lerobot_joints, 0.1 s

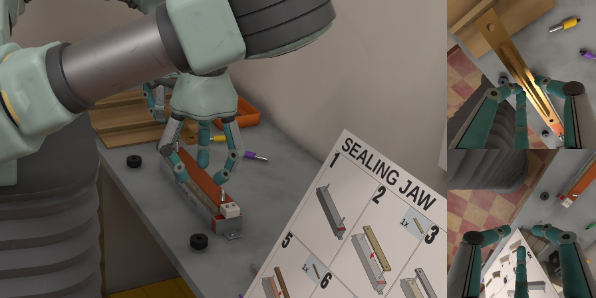R joints 119 25 -107 127 -95 85 -123, 353 -73 199, 0 0 -100, 97 24 0, 41, tips 0 -29 146, 25 14 146, -25 14 147. L joints 82 70 -85 127 -129 110 32, 374 337 98, 0 1 -100, 98 19 0, 14, tips 0 33 146, 3 -4 145, -6 -4 144. Torso joints 380. Base. Camera 132 -972 688, 24 86 -44, 97 -25 4
{"right_j1.pos": 119.3, "right_j2.pos": 25.0, "right_j3.pos": -107.0, "right_j4.pos": 127.2, "right_j5.pos": -95.1, "right_j6.pos": 84.7, "right_j7.pos": -123.4, "right_grip.pos": 29, "right_thumb_x.pos": 0.0, "right_thumb_y.pos": -29.1, "right_thumb_z.pos": 146.5, "right_index_x.pos": 25.0, "right_index_y.pos": 14.3, "right_index_z.pos": 146.4, "right_middle_x.pos": -24.6, "right_middle_y.pos": 13.9, "right_middle_z.pos": 146.7, "left_j1.pos": 82.4, "left_j2.pos": 70.0, "left_j3.pos": -84.5, "left_j4.pos": 127.1, "left_j5.pos": -129.4, "left_j6.pos": 110.4, "left_j7.pos": 32.0, "left_grip.pos": 10, "left_thumb_x.pos": 0.0, "left_thumb_y.pos": 32.8, "left_thumb_z.pos": 145.6, "left_index_x.pos": 2.8, "left_index_y.pos": -4.2, "left_index_z.pos": 145.1, "left_middle_x.pos": -6.2, "left_middle_y.pos": -4.3, "left_middle_z.pos": 143.7, "t1.pos": 380.1, "forward.pos": 0.0, "left.pos": 0.0, "turn_left.pos": 0.0}

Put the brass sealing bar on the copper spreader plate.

{"right_j1.pos": 119.4, "right_j2.pos": 25.0, "right_j3.pos": -106.9, "right_j4.pos": 127.4, "right_j5.pos": -95.1, "right_j6.pos": 84.7, "right_j7.pos": -123.2, "right_grip.pos": 29, "right_thumb_x.pos": 0.0, "right_thumb_y.pos": -29.2, "right_thumb_z.pos": 146.5, "right_index_x.pos": 24.7, "right_index_y.pos": 13.7, "right_index_z.pos": 146.2, "right_middle_x.pos": -24.8, "right_middle_y.pos": 13.9, "right_middle_z.pos": 146.2, "left_j1.pos": 81.8, "left_j2.pos": 58.2, "left_j3.pos": -83.3, "left_j4.pos": 128.8, "left_j5.pos": -131.4, "left_j6.pos": 113.6, "left_j7.pos": 43.7, "left_grip.pos": 26, "left_thumb_x.pos": 0.0, "left_thumb_y.pos": -5.1, "left_thumb_z.pos": 125.3, "left_index_x.pos": -33.9, "left_index_y.pos": 19.8, "left_index_z.pos": 100.3, "left_middle_x.pos": 30.6, "left_middle_y.pos": 17.7, "left_middle_z.pos": 103.9, "t1.pos": 380.2, "forward.pos": -0.1, "left.pos": 0.1, "turn_left.pos": 0.0}
